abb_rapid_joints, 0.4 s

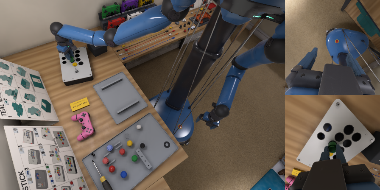R joints 74 45 48 0 -93 10, 244 -794 877, 0 0 -100, -99 -10 0, 24. L joints 0 -40 120 0 -80 0, 180 216 734, 0 0 -100, 0 -100 0, 94. Torso joints 688. Base. Camera 709 -83 1734, -45 -15 -88, -45 89 8
T_ROB_R: MoveAbsJ [74.2,44.6,48.4,0.2,-92.8,10.0], vmax, fine, tool0;
T_ROB_R: g_MoveTo 23.5;
T_ROB_L: MoveAbsJ [0.3,-40.2,119.8,0.0,-79.5,-0.3], vmax, fine, tool0;
T_ROB_L: g_MoveTo 94.0;
Set_torso [688.1];
Set_base [0.0,0.0,0.0];

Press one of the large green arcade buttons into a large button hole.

T_ROB_R: MoveAbsJ [74.0,45.2,45.6,-0.2,-90.9,10.2], vmax, fine, tool0;
T_ROB_R: g_MoveTo 15.5;
T_ROB_L: MoveAbsJ [0.3,-40.2,119.8,0.0,-79.5,-0.2], vmax, fine, tool0;
Set_base [-0.1,-0.1,0.0];
